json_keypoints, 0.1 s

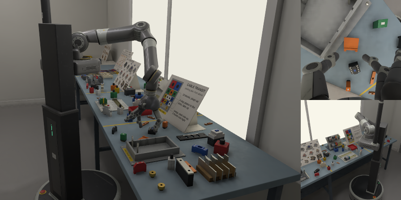R 114 -540 76, -6 1 -100, -16 99 2, 70, tips 0 -48 176, 30 125 157, 0 46 178, -30 124 157. Base. Camera -832 -1390 608, 72 64 -29, 67 -74 3
{"arm": {"points": [120.7, -541.8, 196.1, 121.5, -585.0, 75.3, 106.6, -495.8, 77.2], "thumb": [0.0, -48.0, 175.8], "index": [30.3, 124.8, 156.8], "middle": [0.0, 45.7, 177.7], "ring": [-30.3, 124.4, 157.3]}, "base": [0.0, 0.0, 0.000]}

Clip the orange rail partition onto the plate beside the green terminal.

{"arm": {"points": [118.4, -540.0, 172.3, 117.9, -577.9, 51.6, 105.5, -498.7, 53.4], "thumb": [0.0, -44.5, 175.3], "index": [30.3, 123.8, 157.7], "middle": [0.0, 40.8, 177.2], "ring": [-30.3, 124.7, 157.2]}}
